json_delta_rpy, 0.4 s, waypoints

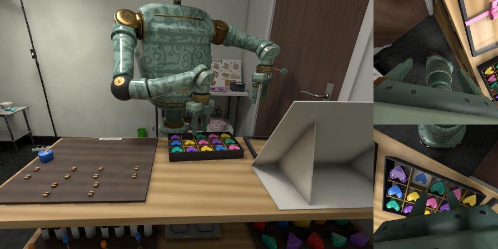R 385 -62 59, 1 0 -100, -24 97 0, 44. L 353 286 148, 0 -1 -100, 35 -94 1, 110. Base. Camera 985 -452 366, -82 45 -37, 47 88 2

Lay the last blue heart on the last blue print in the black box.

{"right": {"position": {"x": -14.8, "y": -76.5, "z": 21.5}, "rotation": {"roll": 0.3, "pitch": 0.0, "yaw": -8.8}, "grip": 0.46}, "left": {"position": {"x": 0.0, "y": -0.1, "z": 0.1}}, "base": {"forward": -0.1, "left": 0.0, "turn_left": 0.0}}
